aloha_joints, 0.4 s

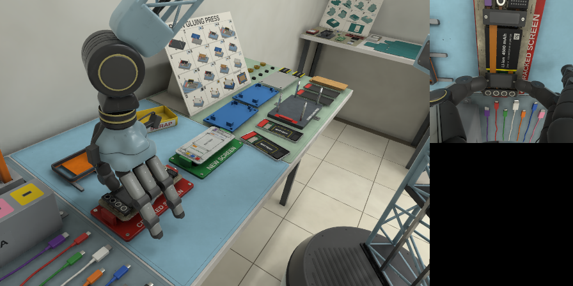R joints 2 65 16 77 -22 41 -119, 846 110 846, 0 0 -100, -78 63 0, 48, tips 0 -37 160, 30 113 166, 0 34 161, -30 113 166. Torso joints 626. Camera 740 554 1285, -12 -82 -56, -99 7 10
[0.028, 1.131, 0.279, 1.339, -0.387, 0.724, -2.069, 0.32, 0.000, -0.037, 0.160, 0.030, 0.113, 0.166, 0.000, 0.034, 0.161, -0.030, 0.113, 0.166, 0.626]

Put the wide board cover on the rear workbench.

[0.030, 1.119, 0.282, 1.344, -0.385, 0.731, -2.070, 0.22, 0.000, -0.036, 0.159, 0.030, 0.111, 0.167, 0.000, 0.032, 0.160, -0.030, 0.111, 0.167, 0.626]
